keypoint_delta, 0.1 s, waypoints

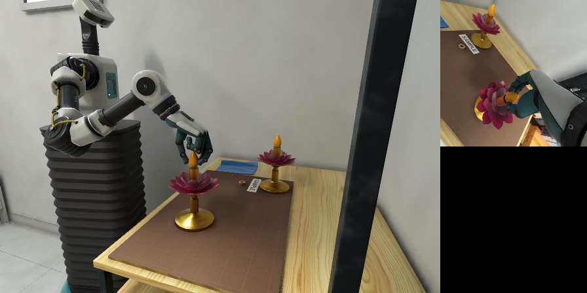R -70 207 638, 0 100 0, 100 0 4, 22, tips 15 28 124, 24 65 125, 7 65 125, -10 40 58, -21 41 53. Base. Camera 407, 0 26 97, 100 -1 0

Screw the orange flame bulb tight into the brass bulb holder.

R500500502523500520477500476t502511498i499493498m500495498r499501499l500500499 B500500500
